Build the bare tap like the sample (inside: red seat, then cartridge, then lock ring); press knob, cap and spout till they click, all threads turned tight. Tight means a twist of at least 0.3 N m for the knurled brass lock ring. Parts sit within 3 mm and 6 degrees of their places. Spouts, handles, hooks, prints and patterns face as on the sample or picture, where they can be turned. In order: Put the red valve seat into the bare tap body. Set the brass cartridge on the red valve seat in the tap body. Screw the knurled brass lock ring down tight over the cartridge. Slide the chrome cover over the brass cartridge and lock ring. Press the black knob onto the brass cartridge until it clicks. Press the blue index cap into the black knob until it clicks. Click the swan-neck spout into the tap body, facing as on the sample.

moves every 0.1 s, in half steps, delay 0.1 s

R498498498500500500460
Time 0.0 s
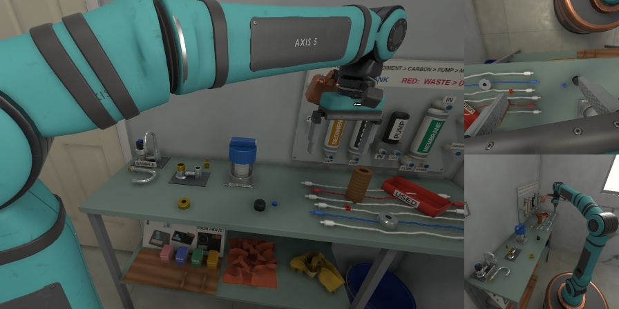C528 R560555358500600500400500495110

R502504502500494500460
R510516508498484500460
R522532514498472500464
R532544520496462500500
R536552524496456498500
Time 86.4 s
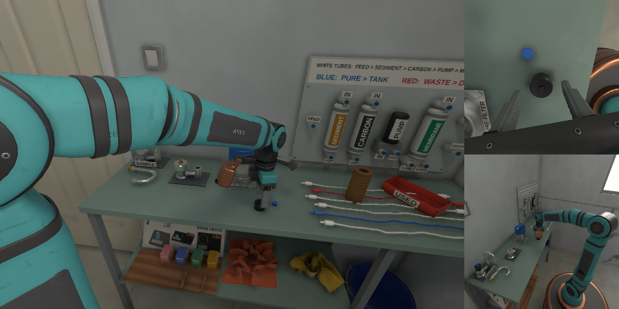C528 R527618390500600500513500401060

R498534500
R498530498
R498518498
R498508498
hold
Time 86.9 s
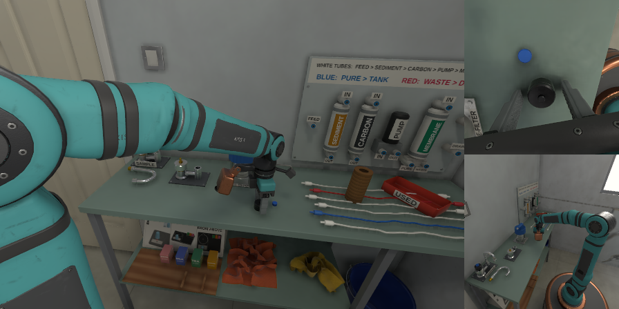C528 R526625390500600500513500401060

hold
hold
R498498498500500500460
R498498498500500500460
R498498498500500500460
R498498498500500500490
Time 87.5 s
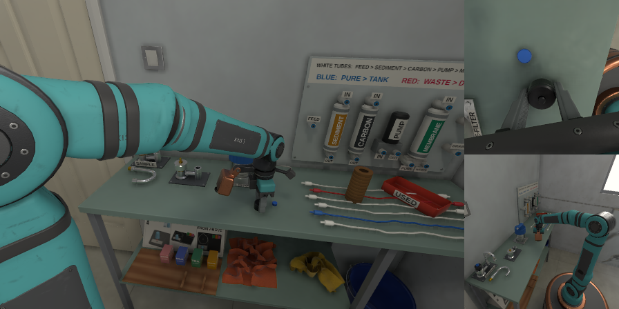C528 R526625390500600500513500401038

R498488498500500500490
R498472500500500500490
R482452508
R454436519
R422432533
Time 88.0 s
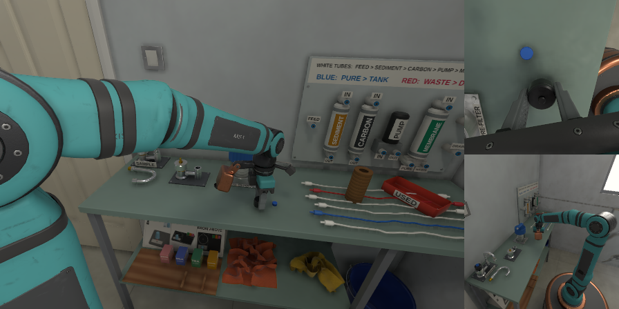C528 R526622391500600500513500401038

R397432543
R385438551502498502500
R381444555502496502500
R379448556502494502500
R379450558500494502500
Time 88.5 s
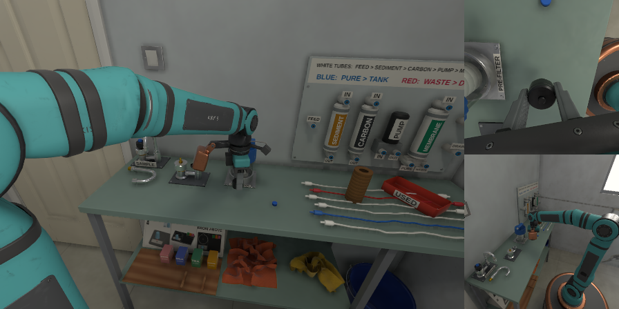C528 R505608400500600500514500401038

R379454560500492502500
R379458562500490500500
R379462566502488500500
R379468568502486500500
R381472573500484502500
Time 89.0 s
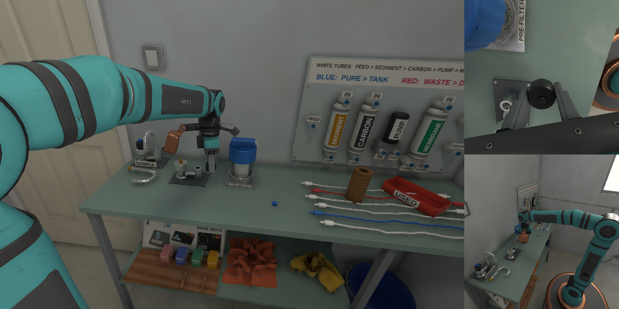C528 R480600413501600500520500402038

R381478575500482502500
R383484579500480502500
R385490579502478502500
R403502569502480502500
R431518549500484502500
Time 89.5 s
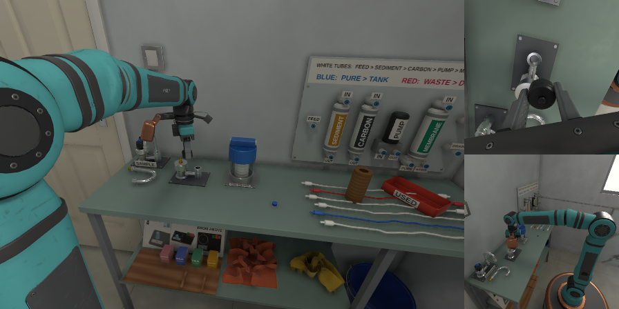C528 R457596429501600500533500406038

R464524528
R484518512
hold
R498502500502500500500
hold
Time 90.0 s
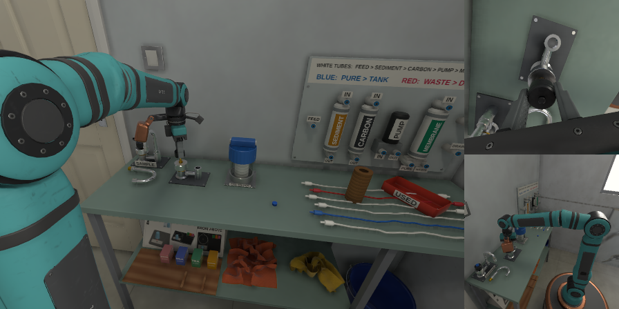C528 R450599434500600500538500408038

R500498498
R500498498
R502502498
R502508498
R502514498
R500518498
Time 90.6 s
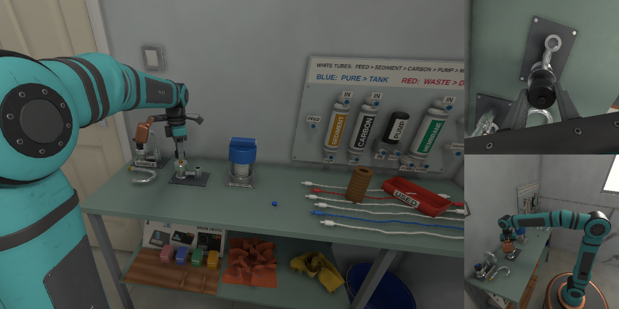C528 R450600434500600500538500407038

R500520498
R500522498
R500528498
R500530498
R500534498
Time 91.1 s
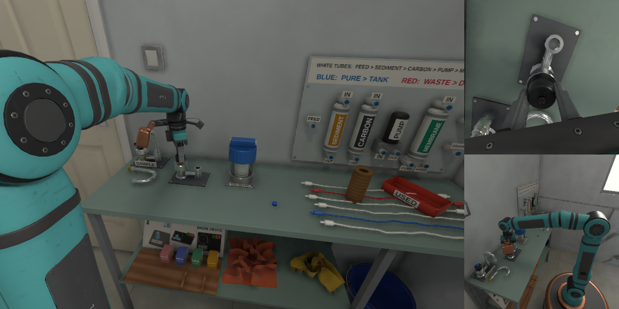C528 R450605434500600500538500407038

R500540498
R500542498
hold
hold
hold
R500518498
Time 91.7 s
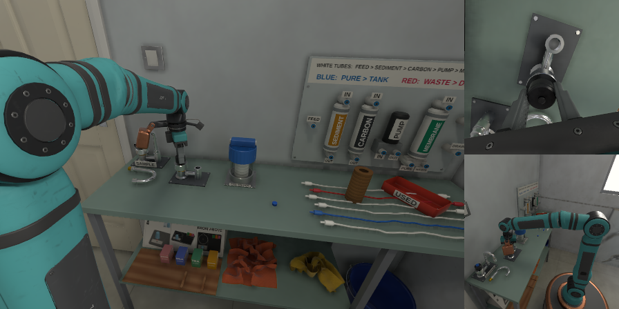C528 R450605434500600501538501408038

R500498498
R500494498
R500492496
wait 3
R500496496
hold
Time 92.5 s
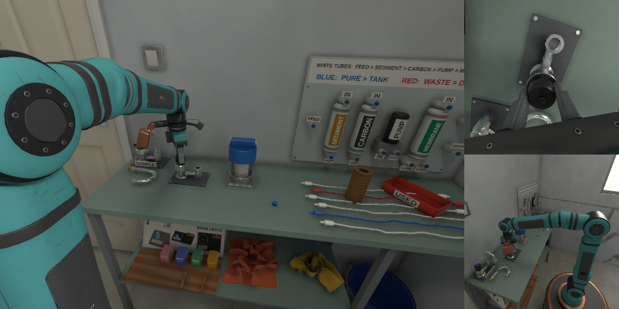C528 R450605434500600500538500407038

hold
hold
R500496498500500500516
hold
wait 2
R500492498
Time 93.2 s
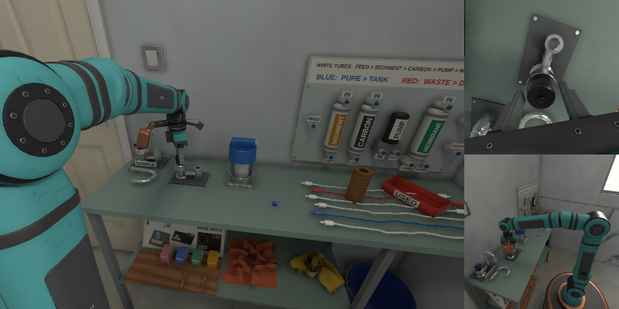C528 R450605434500600501538501407054

R500474498
R506456492
R524442480
R548444463
R577458443500498500500
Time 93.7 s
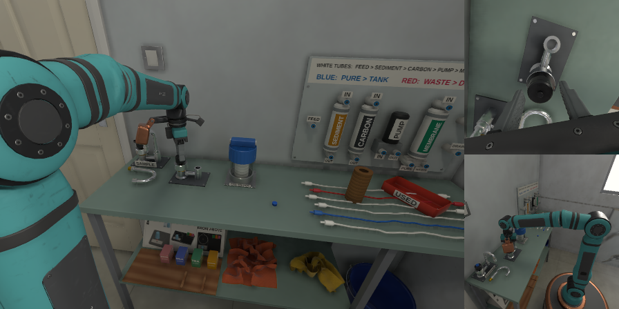C528 R451600433500600500538500408054

R601476427
R615490421500496498500
R623500422
R625508424
R629514428498498498500
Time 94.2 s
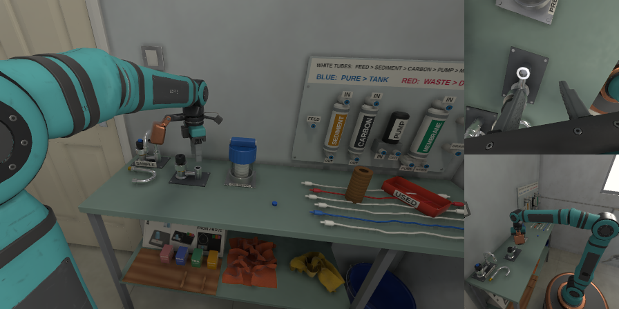C528 R471595420500600501540501408054

R629520432498496498500
R631526438
R633532442500496498500
R633538446500496498500
R633544450
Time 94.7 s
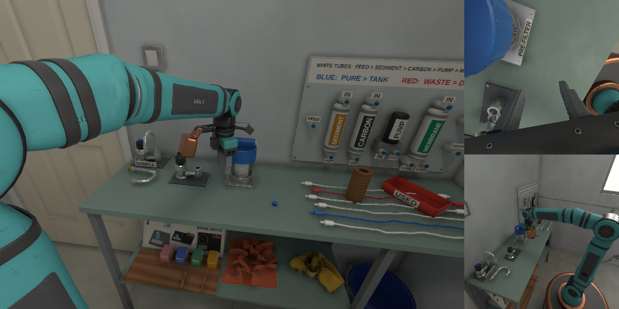C528 R497599407500600500542500409054

R633548456498496498500
R633552460498496498500
R630554464498496500500
R630558468500496500500
R614558471500496500500
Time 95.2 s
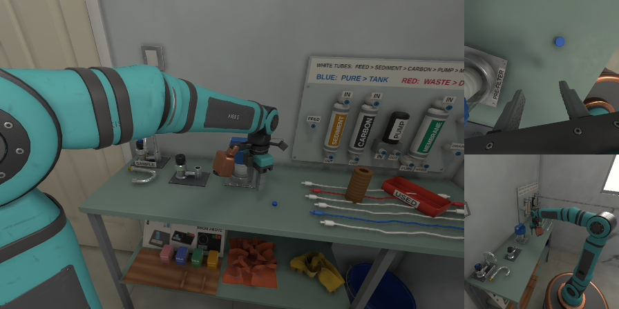C528 R524609398500600500545500411054

R584556479
R548548489
R520530494
hold
R502502498500500498500
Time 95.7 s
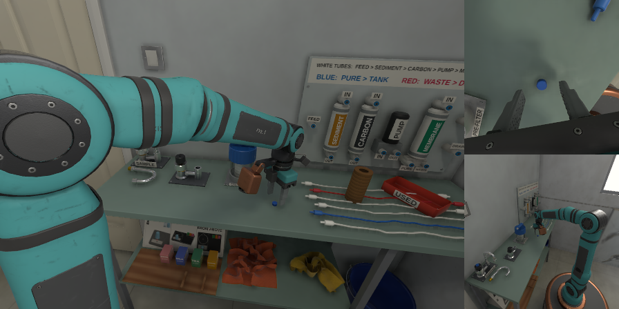C528 R540620394499600500546500411054

hold
hold
R496508500500500500482
R494518500
R494526500
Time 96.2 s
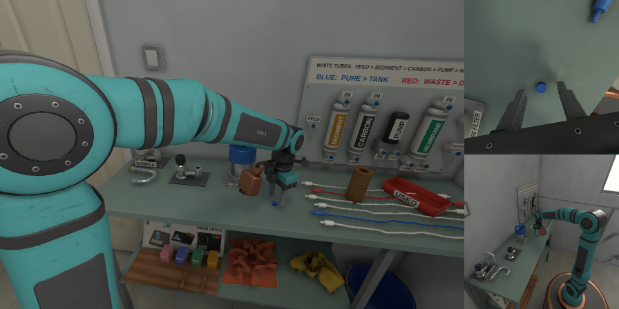C528 R541621394500600500546500411038

R496526500
R498518498
hold
hold
R498498498
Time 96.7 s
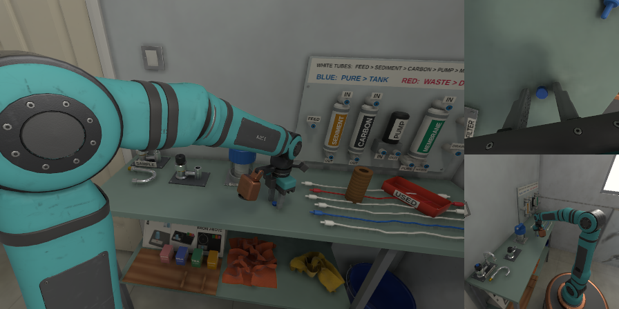C528 R540626395500600500546500411036

hold
hold
hold
hold
R496496498
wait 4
R500498498500500498464
hold
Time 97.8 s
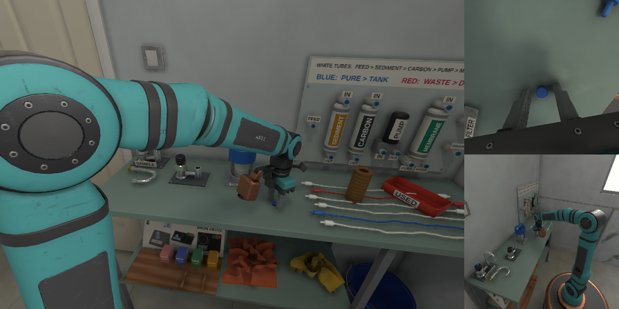C528 R540625395500600500546500411036

hold
hold
R496488498
R496472498
R476456502500494500500
R442446509500488500500
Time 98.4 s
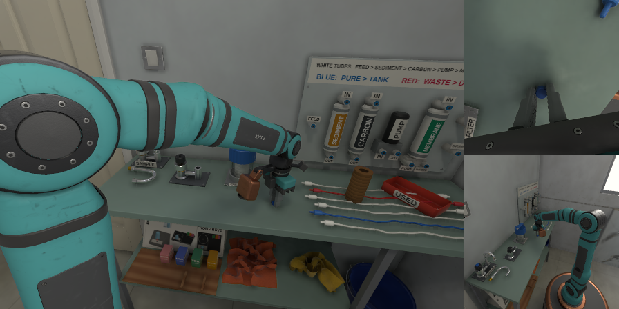C528 R540625395501600500546500411017

R406444517500480500500
R382446523500476500500
R374448526502474500500
R374452530502472502500
R374454536502472502500
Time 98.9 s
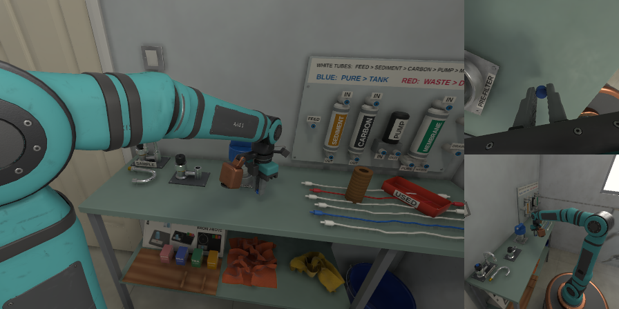C528 R523614398501600500557499418017

R373456540500472502500
R371456544500472500500
R373458548500472502500
R373460550500472502500
R377462556500472502500
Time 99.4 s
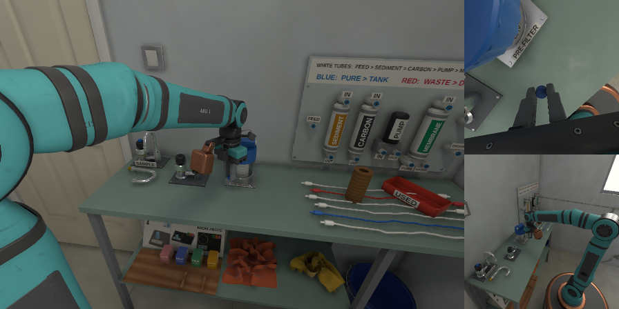C528 R497605406501600500572499431017

R377464560500472502500
R379466564500472502500
R379468566500472502500
R381470569500472502500
R383470573502474502500
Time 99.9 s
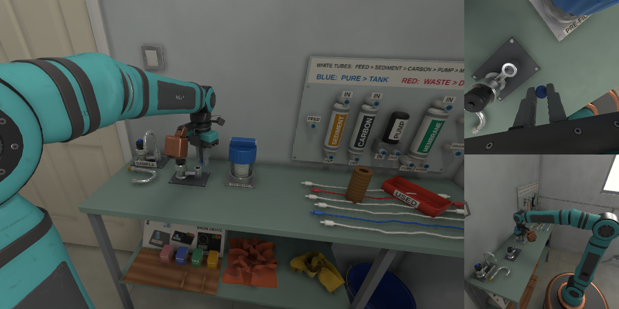C528 R473598419501600499584499446017

R387474575500474502500
R403486565500478502500
R431504547500484502500
R462516526
R484514510
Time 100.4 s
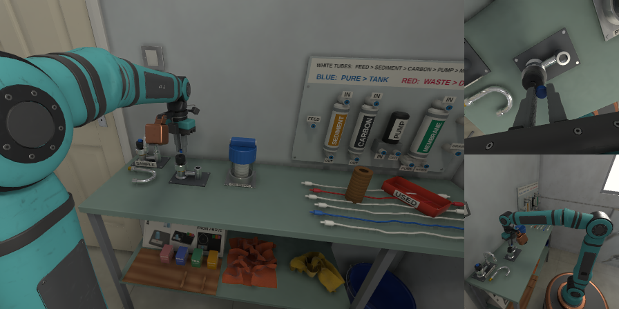C528 R452594432501600499592499461017

hold
hold
hold
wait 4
R502498498
hold
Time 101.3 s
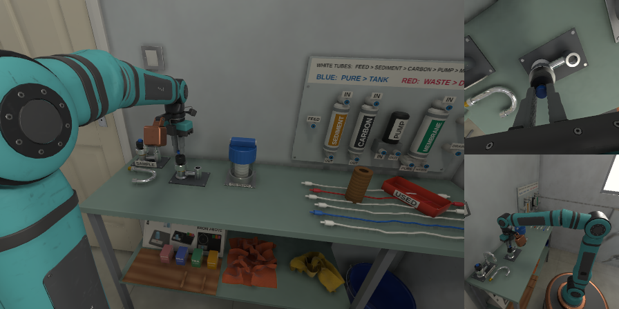C528 R450596434500600499592500462017

hold
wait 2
R500502500
R500506500
R500510500
R500514498
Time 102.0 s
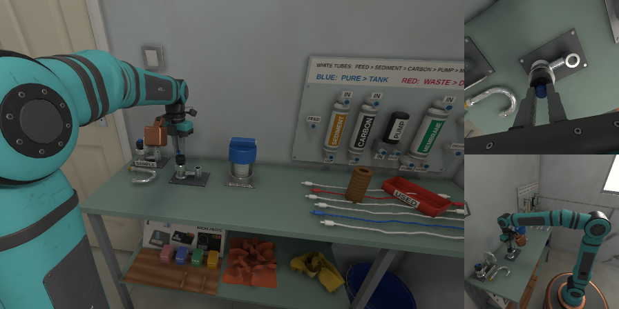C528 R450597434500600499592500462017

R500520498
R500528498
R498532498
R498536498
R500538498
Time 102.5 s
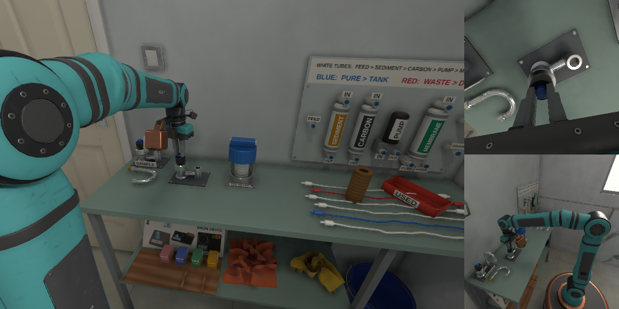C528 R450600434500600500592500462017

hold
R500538498498500500500
hold
hold
R500514498
R500498498
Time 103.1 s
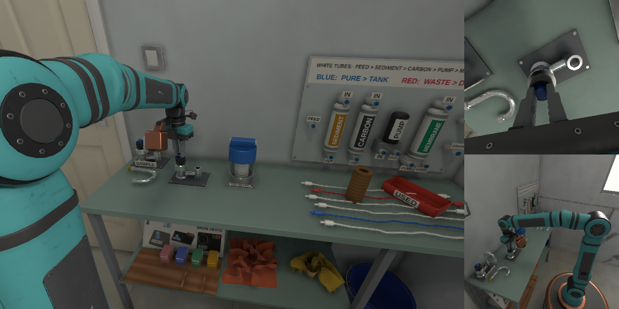C528 R450600434500600500592500462017

R500494498
hold
hold
hold
R500494498500500500519
hold
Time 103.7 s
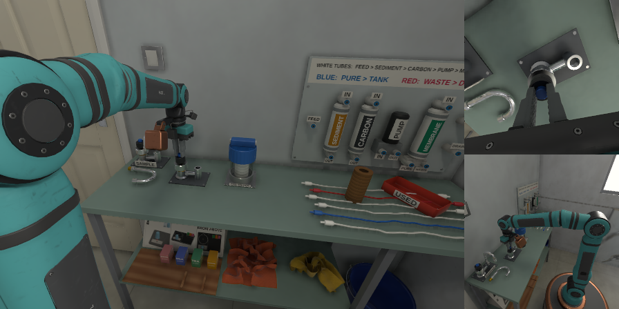C528 R450600434500600500592500462017

hold
hold
R498494498
R498482498
R492468496502498498500
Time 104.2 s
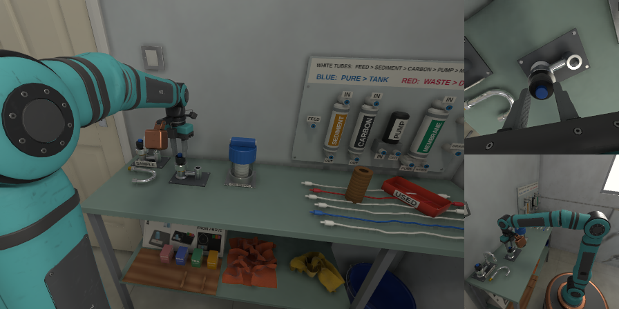C528 R450599434500600499592500462036

R466462490510494498500
R434464481518490496500
R406486475526482494500
R394512477532478494500
R398546485534474494500
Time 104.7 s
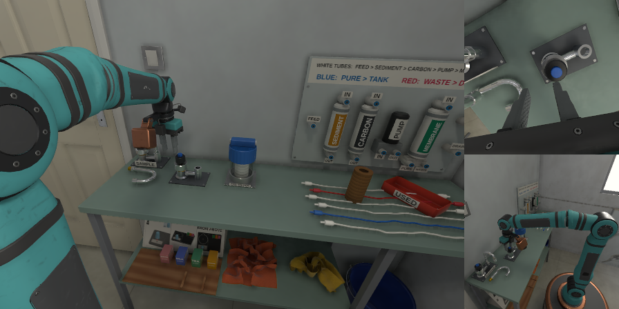C528 R440594431502600510595501468036

R408572491532472496500
R426592499530472498500
R442600503526472500500
R462588504518480500500
R480568502
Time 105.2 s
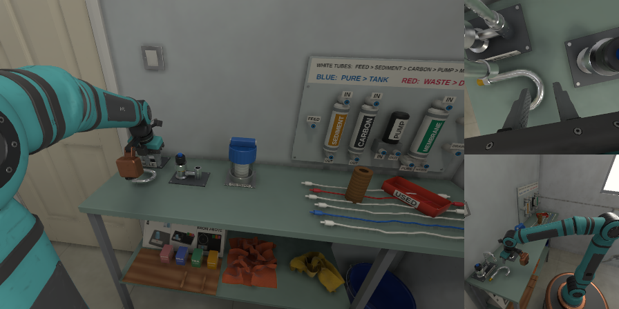C528 R423610431501595531599503487036

R492540500
hold
hold
hold
hold
R500512498502500502500
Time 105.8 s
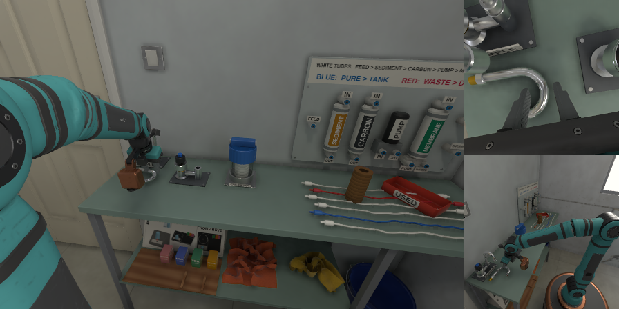C528 R421617431500594533599503490036

R500528498
R500540498
R500542498
R500528500
hold
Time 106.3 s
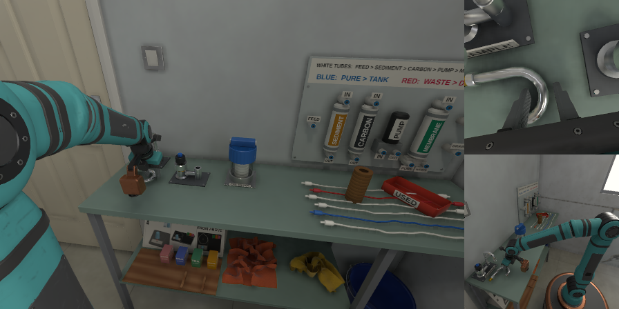C528 R421624431499594534599504490036

hold
hold
hold
R500498498500498500464
hold
hold
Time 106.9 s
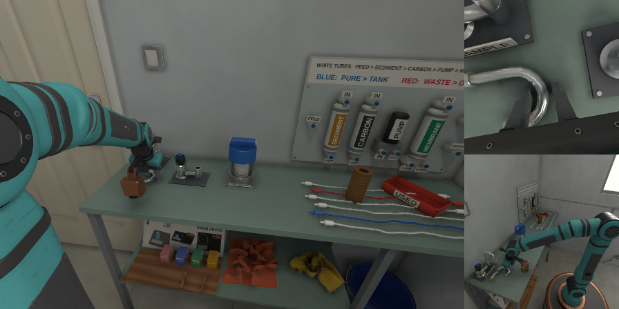C528 R421625431499594534599504491021

hold
R500488498
R502470498
R512450490498500492500
R528438474494500478500
R544436463490500466500
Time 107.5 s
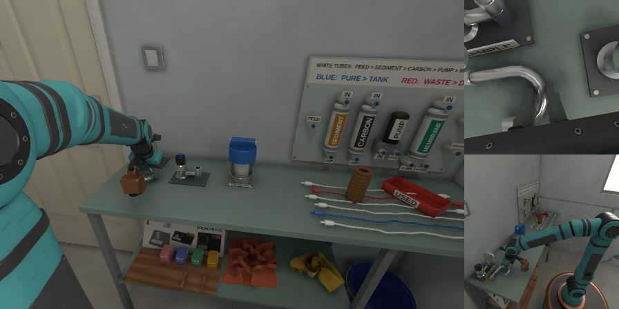C528 R422622431500594533600503491017

R555438455489500456500
R561442453487500452500
R563444453489498450500
R563446455489498450500
R563446457491498448500
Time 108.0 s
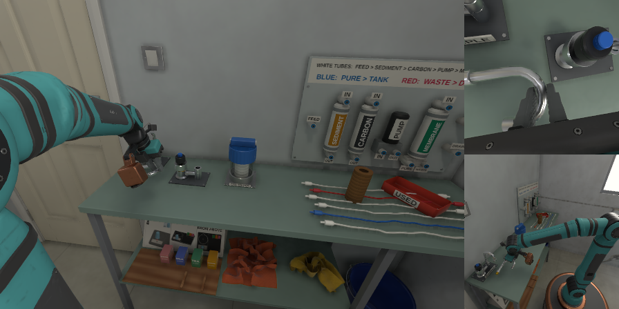C528 R431611424523594527597479493017

R560444461491498448500
R558444463491498448500
R558444467493498448500
R556444469493500448500
R556444473495498448500
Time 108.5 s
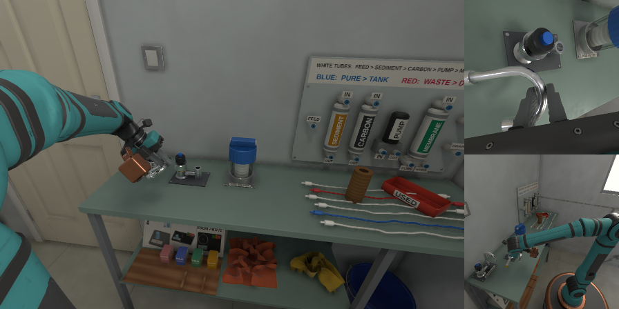C528 R443600416554582522584446497017

R554444475495498448500
R552444479497498448500
R550446485497498448500
R550446493497498448500
R546448499499498446500
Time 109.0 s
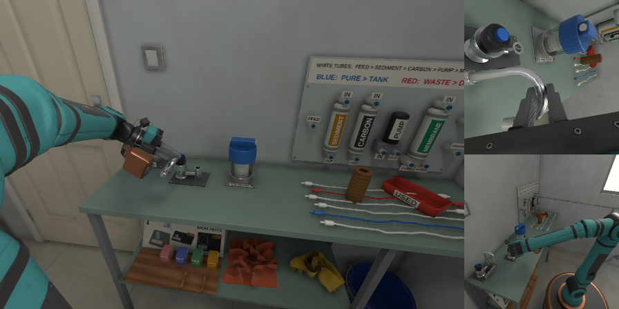C528 R455588410581556520556417501017

R544448507499496446500
R540452517501496448500
R536454534501496448500
R531458554501498448500
R523476562501498456500
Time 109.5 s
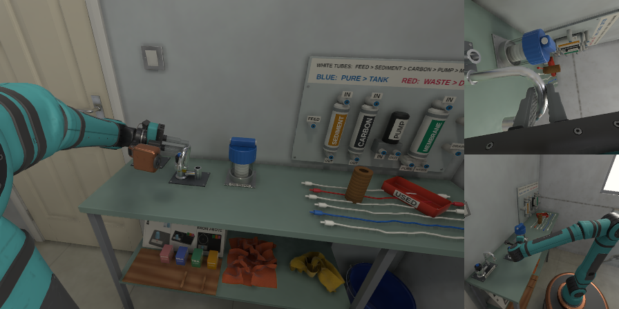C528 R464578413595523522523403503017

R513498554500498468500
R506512534500498482500
R502512516
hold
hold
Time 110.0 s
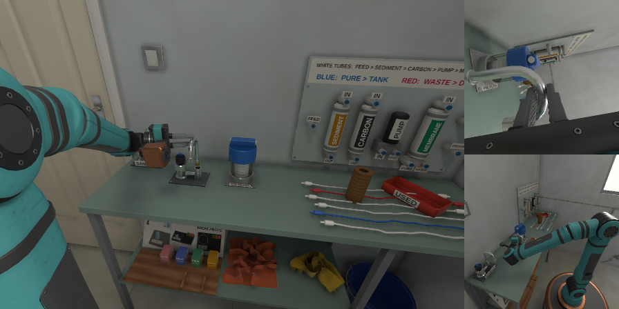C528 R467577423597502523501400503017

hold
R502500498498498498500
R502502496494498498500
R502504496
R502506498
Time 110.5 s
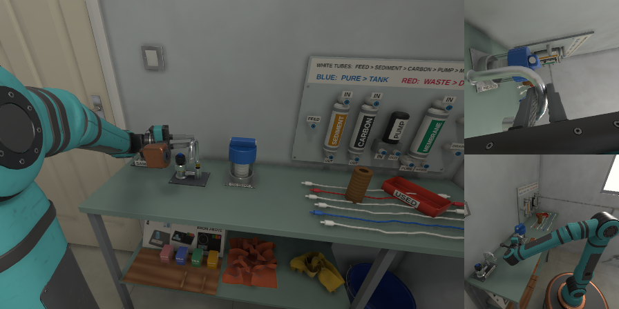C528 R467578423597502523501400505017

R500512498
R500518498
R500522498
R500526498
R502524500
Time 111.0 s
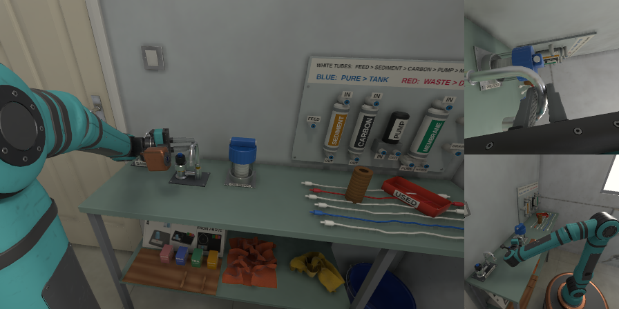C528 R467581423597502524500400506017

R502524502
R504522504
R504528508
R506528510498498502500
hold
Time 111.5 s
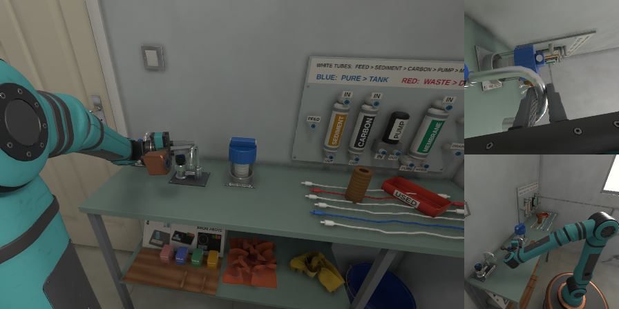C528 R467584423597499523498400505017

hold
hold
R502510504
R502498500
R502494498
hold
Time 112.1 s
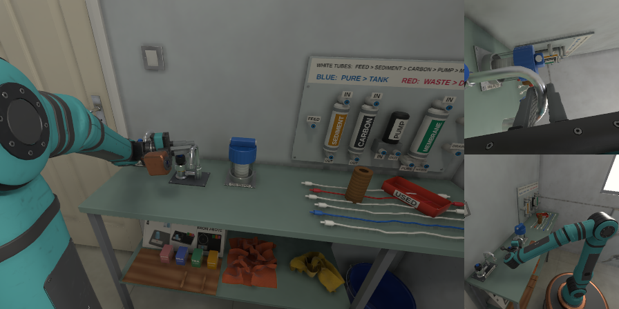C528 R467584423597499523497400505017

hold
hold
R500496496500500500500
hold
hold
hold
R500498498
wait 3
R500498498500500500519
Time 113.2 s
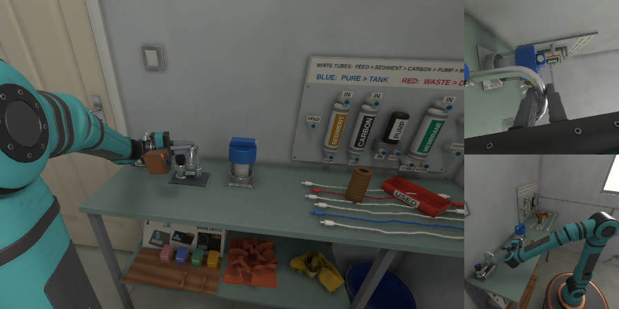C528 R467584423597501524500400506017

hold
hold
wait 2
R494496496
R480494494
R462490488500498502500
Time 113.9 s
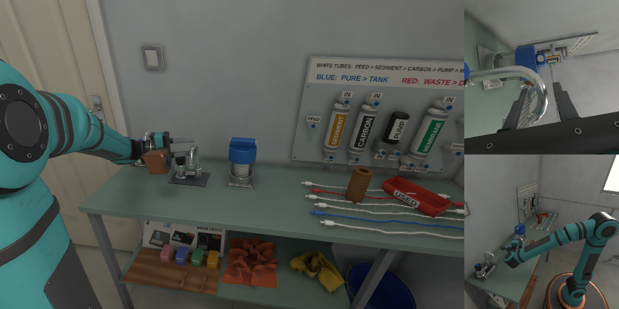C528 R467584423597501524500400506036

R444488485
R428474479
R418458477
R422450479
R438454483
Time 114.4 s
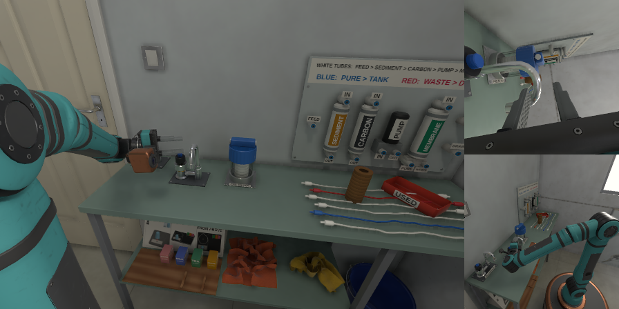C528 R456580420597502524500400506036

R460466489
hold
hold
hold
hold
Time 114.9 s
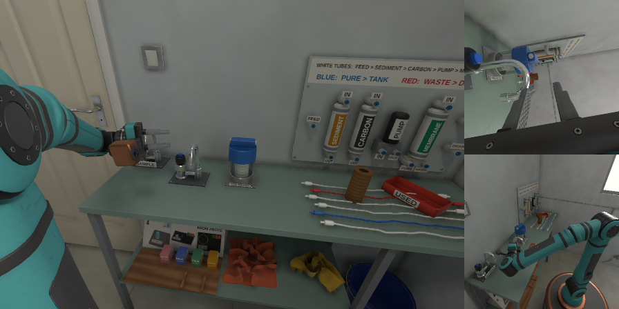C528 R447574418597502524500400506036

hold
hold
hold
hold
hold
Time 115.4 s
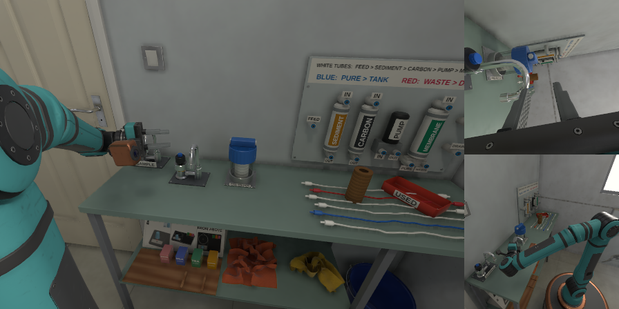C528 R447574418597502524500400506036

hold
hold
hold
hold
hold
